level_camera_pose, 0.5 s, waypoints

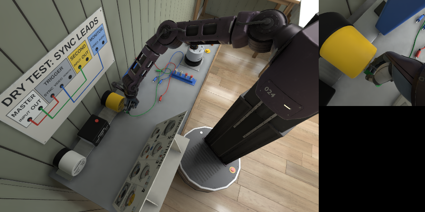R -137 815 427, -32 70 -63, 29 71 64, 7, tips 13 29 104, 19 50 105, 5 49 105, -8 35 47, -18 36 42. Base. Camera 1644, 4 87 49, 100 -5 0
R466704357468570437529571564007t500500500i500500500m500500500r500500500l500500500 B500500500

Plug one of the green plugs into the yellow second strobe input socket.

R464704358468570437529571564000t502520492i498491496m499491496
